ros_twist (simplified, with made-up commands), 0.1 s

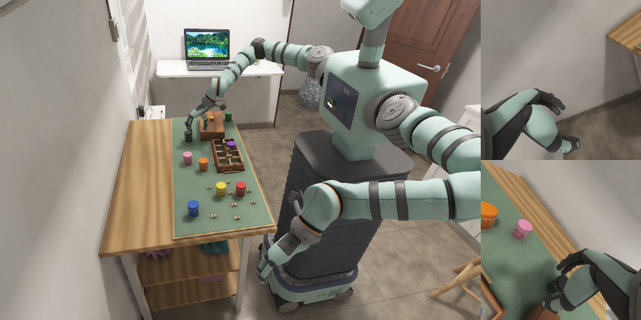R 553 -296 92, 0 -1 -100, 99 14 0, 50, tips 13 8 105, 20 71 106, 6 71 106. L 442 438 146, 0 -1 -100, -90 -43 0, 50, tips 12 -8 104, 20 -70 105, 5 -70 105. Base. Camera 617 729 695, -20 -77 -60, -98 21 6

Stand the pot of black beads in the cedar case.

right_twist: {linear: {x: 0.125, y: -0.088, z: -0.043}, angular: {x: 0.03, y: 0.00, z: 0.12}}
right_gripper: {position: 0.051}
right_thumb: {thumb_x: 0.000, thumb_y: 0.000, thumb_z: 0.000}
right_index: {index_x: 0.000, index_y: 0.000, index_z: 0.000}
right_middle: {middle_x: 0.000, middle_y: 0.000, middle_z: 0.000}
left_twist: {linear: {x: 0.000, y: 0.000, z: 0.000}, angular: {x: 0.00, y: 0.00, z: 0.00}}
left_gripper: {position: 0.051}
left_thumb: {thumb_x: 0.000, thumb_y: 0.000, thumb_z: 0.000}
left_index: {index_x: 0.000, index_y: 0.000, index_z: 0.000}
left_middle: {middle_x: 0.000, middle_y: 0.000, middle_z: 0.000}
cmd_vel: {linear: {x: 0.000, y: 0.000}, angular: {z: 0.00}}
